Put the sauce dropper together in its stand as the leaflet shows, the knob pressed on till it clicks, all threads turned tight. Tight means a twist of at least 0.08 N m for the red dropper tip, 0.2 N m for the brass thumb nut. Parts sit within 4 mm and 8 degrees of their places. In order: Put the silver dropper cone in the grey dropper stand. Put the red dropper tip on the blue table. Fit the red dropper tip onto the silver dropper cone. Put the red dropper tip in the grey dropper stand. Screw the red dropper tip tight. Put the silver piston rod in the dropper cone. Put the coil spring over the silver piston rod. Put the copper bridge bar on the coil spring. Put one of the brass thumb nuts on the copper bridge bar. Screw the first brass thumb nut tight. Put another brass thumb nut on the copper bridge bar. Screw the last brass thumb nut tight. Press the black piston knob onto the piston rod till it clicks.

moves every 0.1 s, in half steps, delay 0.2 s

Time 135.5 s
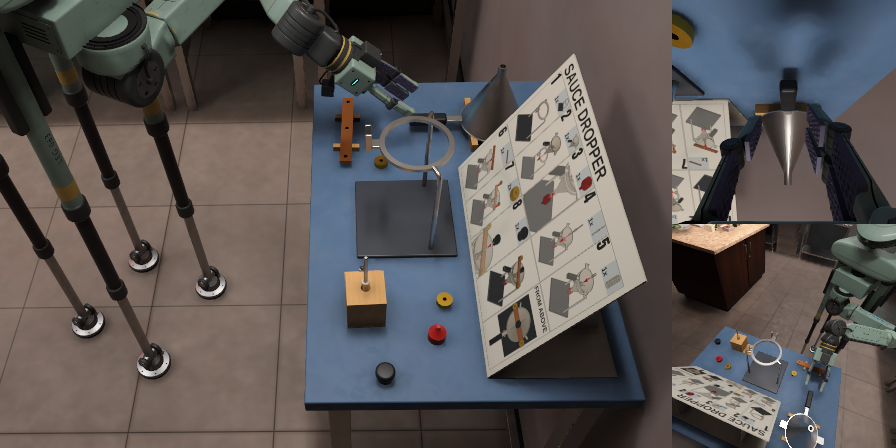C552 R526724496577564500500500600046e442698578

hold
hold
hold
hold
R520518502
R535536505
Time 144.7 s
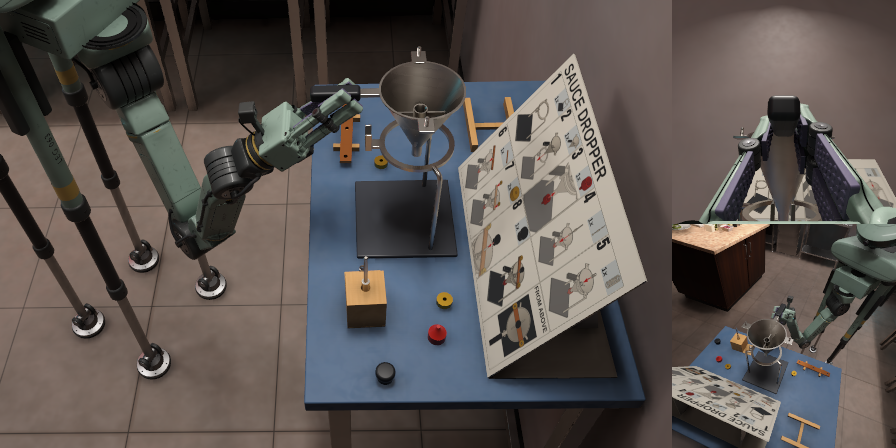C552 R497676441577436501501500400021e416793475

R500542500
R500526500
R500510500
hold
R501498502
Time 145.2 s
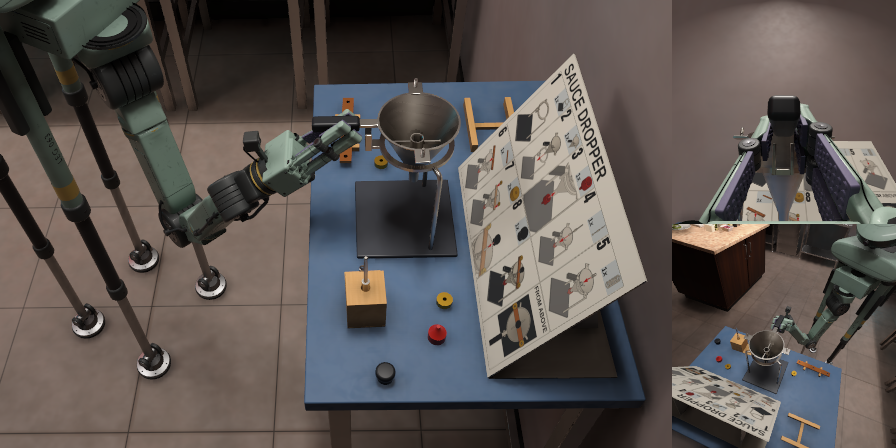C552 R497688440577436501501499400021e410796483

hold
hold
R500498500
R500502500501498496500
R500508500
R500514500499500498500
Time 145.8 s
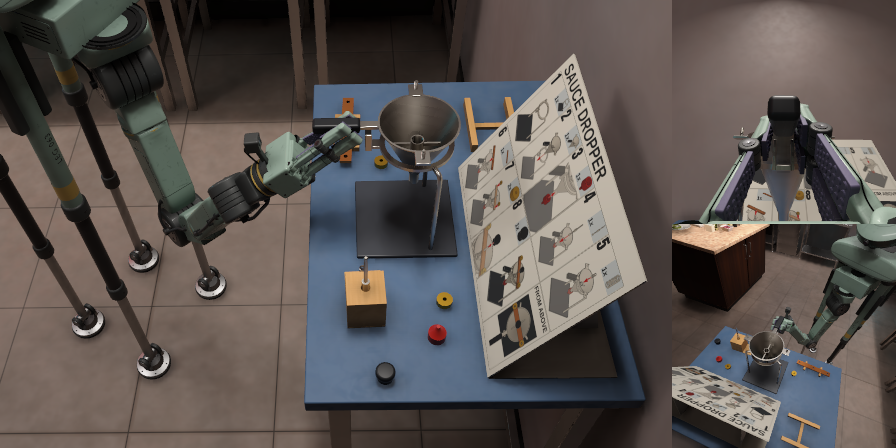C552 R497688441577436501501500400021e410796483

R498520501
R498520501
R500516500
R502508499
hold
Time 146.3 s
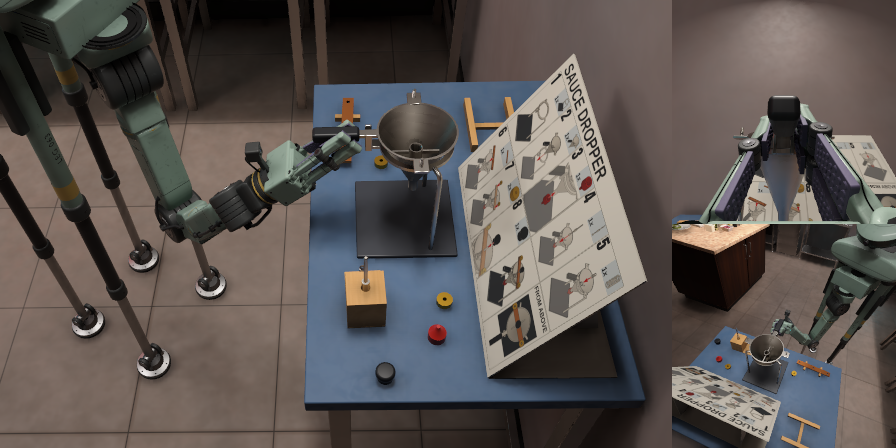C552 R497693441577436501501499400021e407797487

R500500500
hold
hold
R500500500501500502518
hold
hold
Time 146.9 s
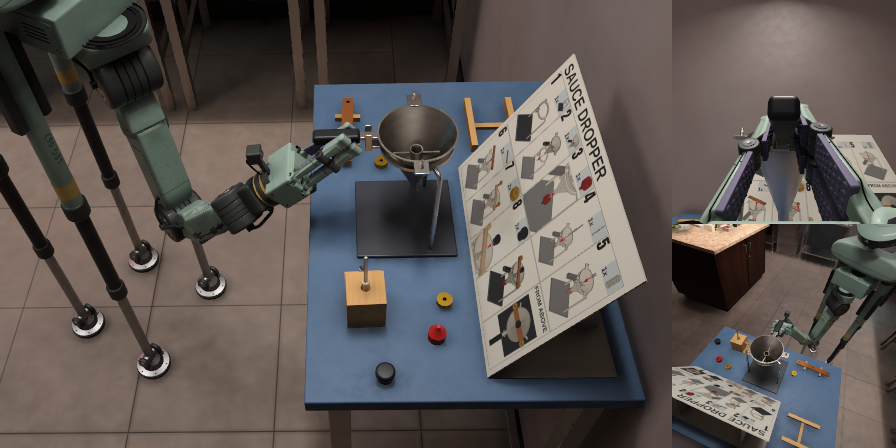C552 R497694441576436502501499400023e407797487

hold
hold
hold
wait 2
R481502500
R460502499
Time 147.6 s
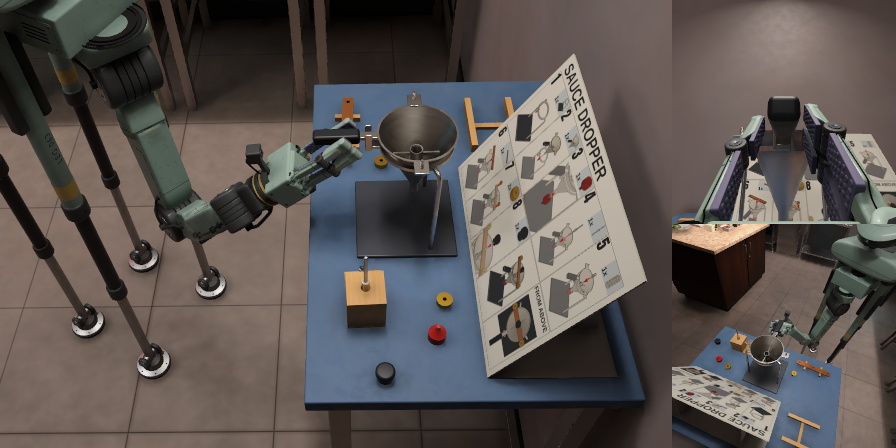C552 R497694441577436501501499400040e407797487

R434502497
R414504496
R418504484500498506500
R436504467500496517500
R475502434500494536500
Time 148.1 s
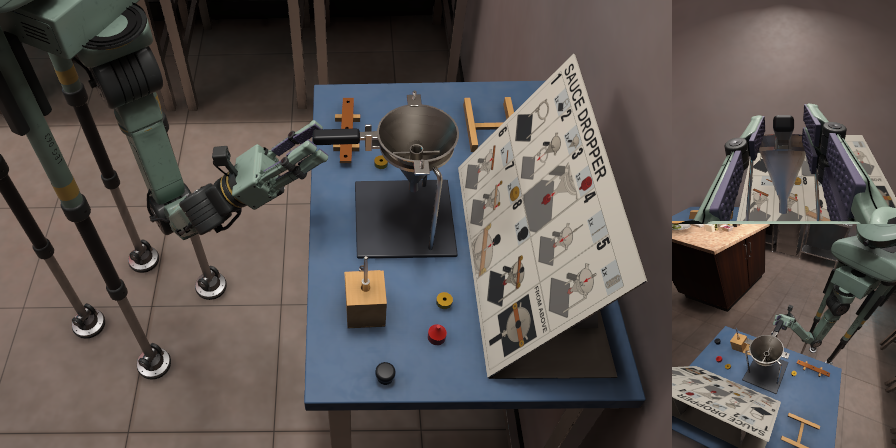C552 R479695439578437501502500400040e400799493

R511502403501492552500
R529502382504492562500
R532504377506492566500e541410317
R533502379504492568500e524390325
R533504381502494569500
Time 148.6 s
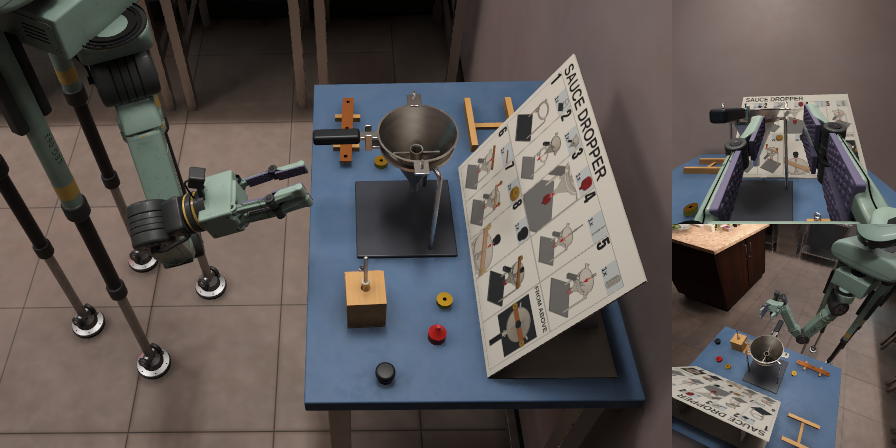C552 R481696414597479507509505400040e411786456

R538510388502496569500
R546518400502498569503
R558532417501502571500
R570546434497506573500
R579558454497510571500
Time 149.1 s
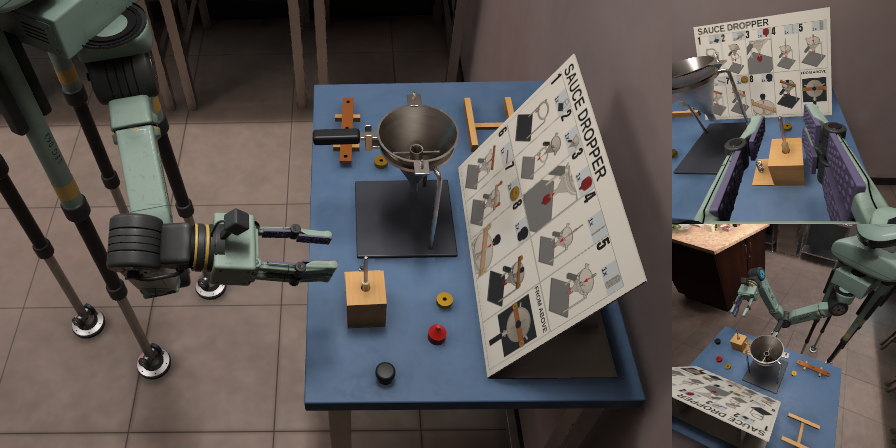C552 R492700386591540512507514401043e415751423

R590564471496514569500e549398477
R595568488493516566500
R596566503491516560500
R603566517490516558500
R603564524491518554500
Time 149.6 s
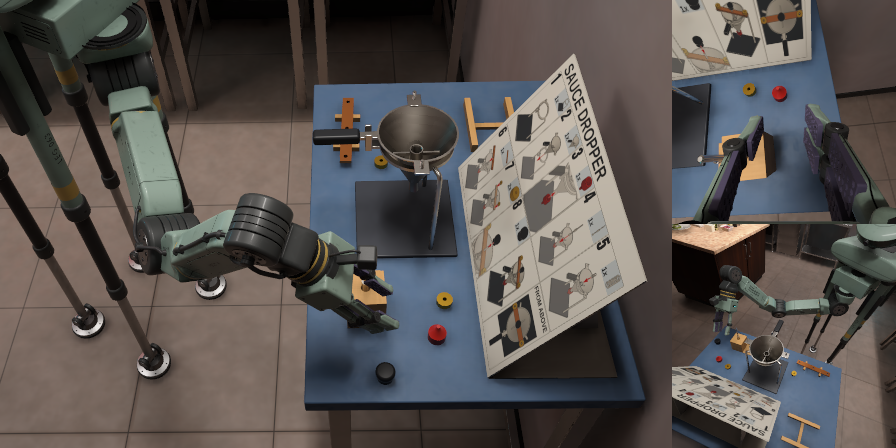C552 R514716379551586503488511401043e430724418

R579548521491514541500
R549530513493508523500
R523514507495504510500
R510506503
hold
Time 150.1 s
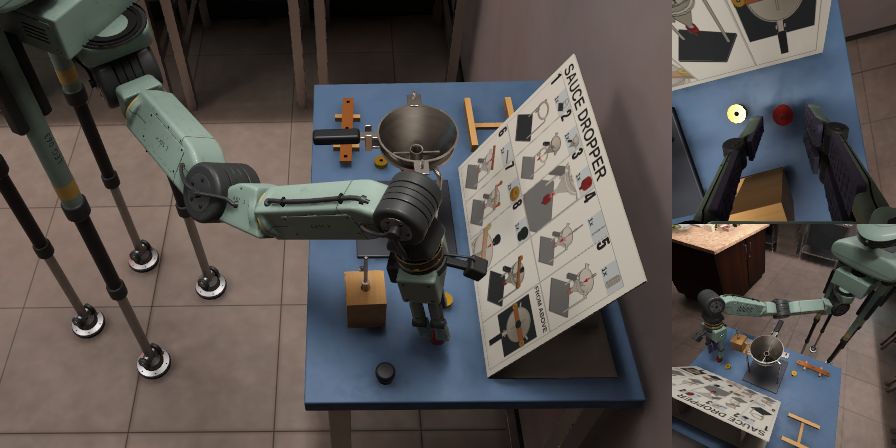C552 R531727382521598495476501403043e450708428

hold
hold
hold
R502502499
hold
hold
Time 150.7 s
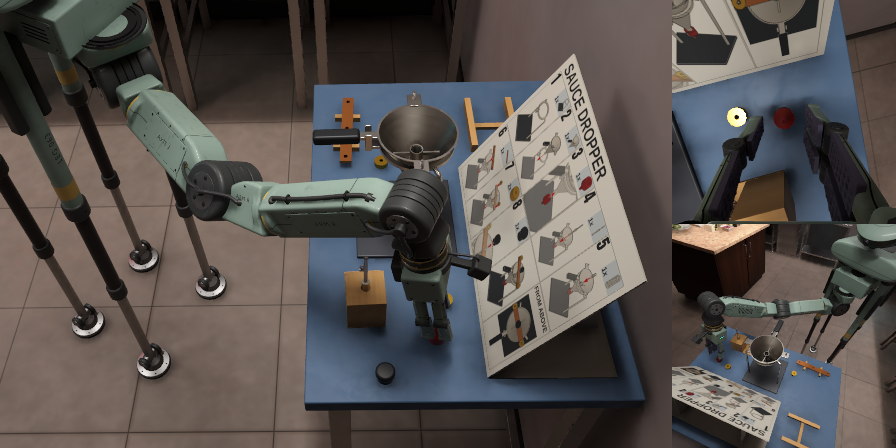C552 R532727383521598495476500403043e450708428

hold
R503518501
R504536501
R506544498
R506540498
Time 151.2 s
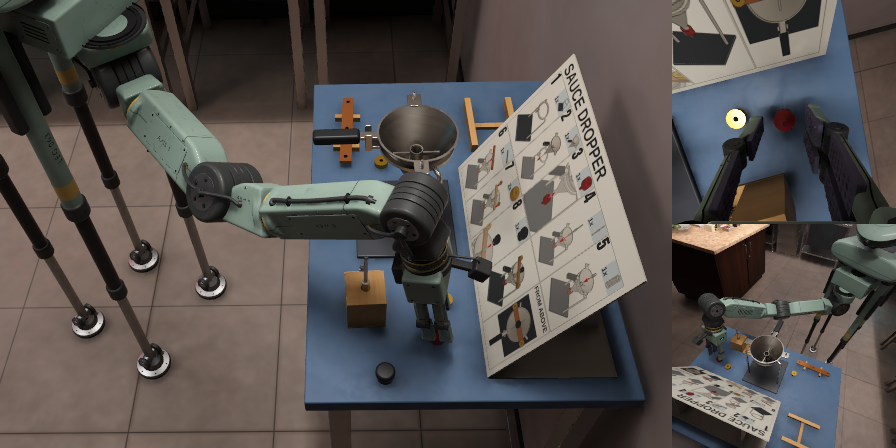C552 R532731383521598495476500403043e450711428

R504530499
R502522499
hold
hold
R500500500500500500477
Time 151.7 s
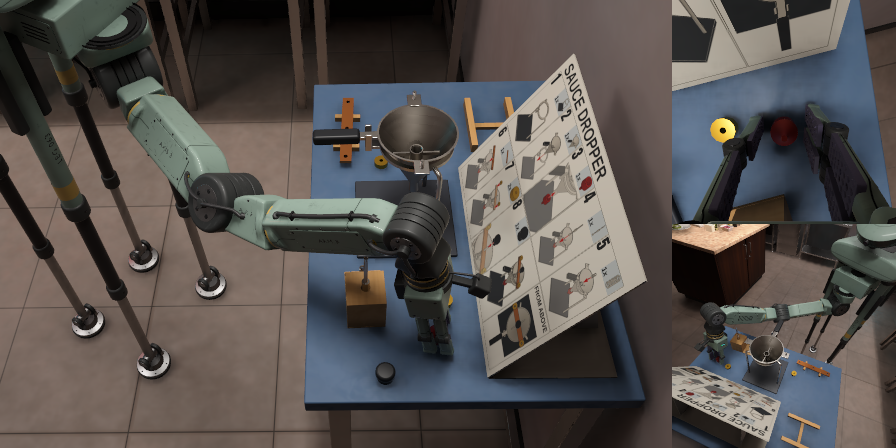C552 R533738382521598495476500403043e450716428

hold
hold
hold
hold
hold
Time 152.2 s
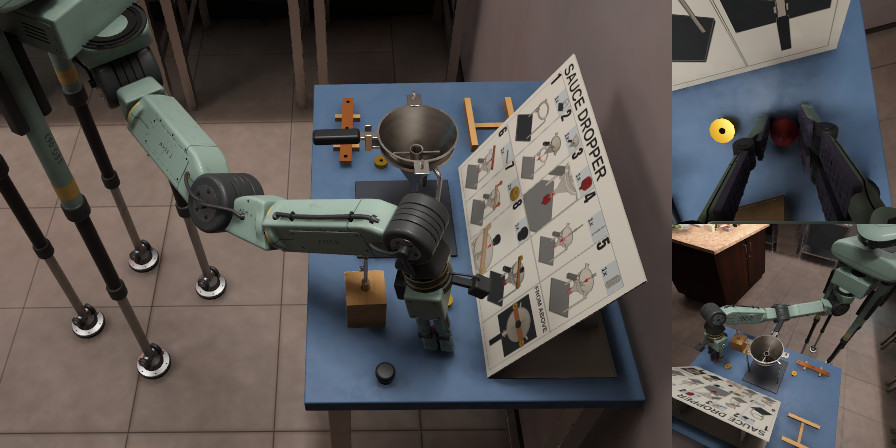C552 R533738382521598495476500403027e450716428

hold
hold
R500500500500500500504
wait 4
R497478499
R492456494498500494500e488482489
R479448469490496476500e448516465
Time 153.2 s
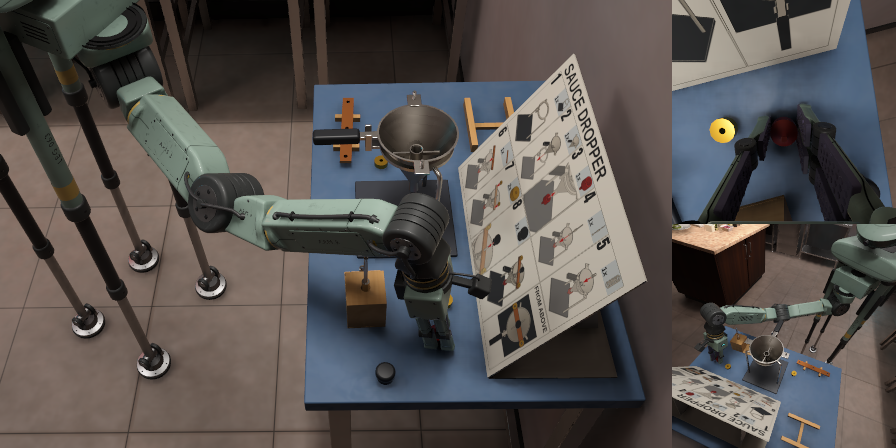C552 R533737382521598495476500403026e450714428

R462452439481494456500e412566452
R449464425480492441500e393602459
R437472427479490433500e385620474
R424484444484488429500
R412496467490484427500
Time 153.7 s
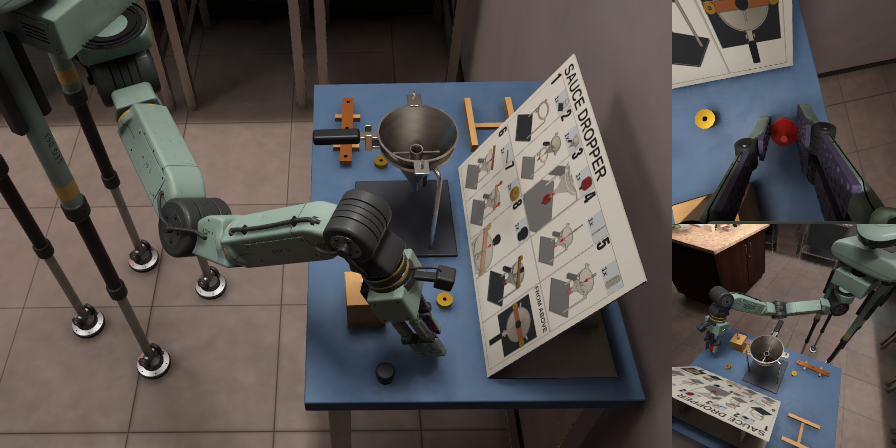C552 R524725370553583483480493402026e427732419

R404510484496482427500
R396520500503482427500
R410534516503486435500
R428548525502490444500
R461550522501492466500
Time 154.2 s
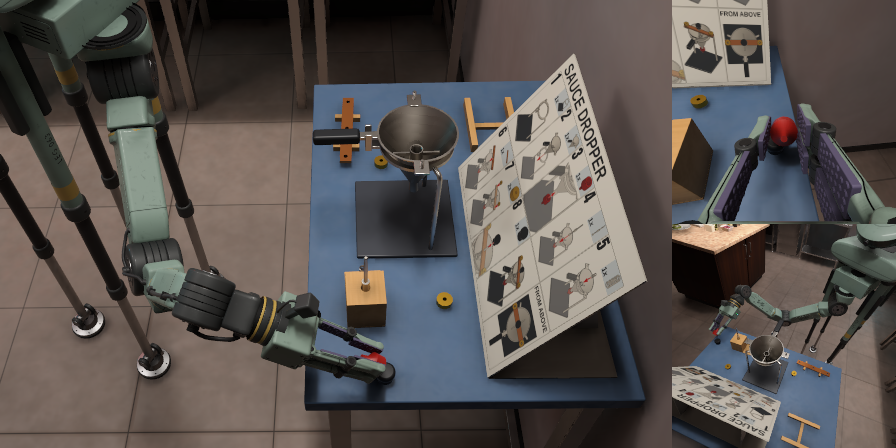C552 R499726365594532489490498401026e407768434

R487542511502496487500
R499528503
R500520500
R500510500
hold
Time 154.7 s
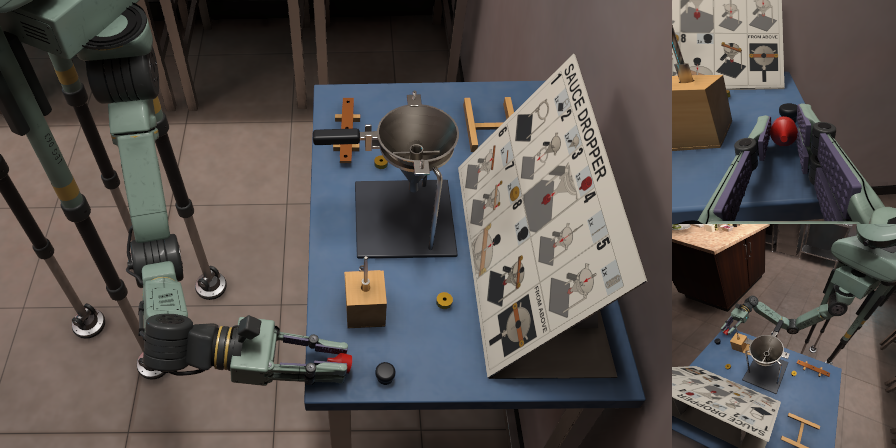C552 R492736369599512494494500400026e405778444

hold
R500500500500500500510
hold
hold
hold
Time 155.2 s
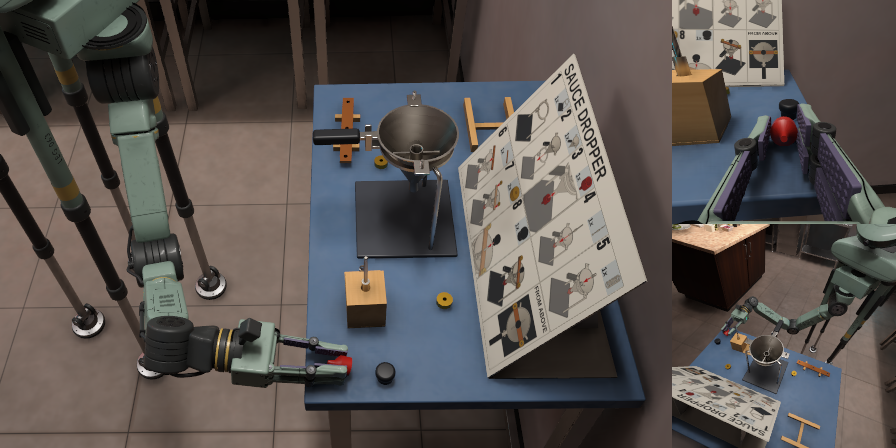C552 R493737369599512494494500400030e405778444

hold
hold
R498500501501500502500
R494498502500496517500e490480476
R488496502501492534500
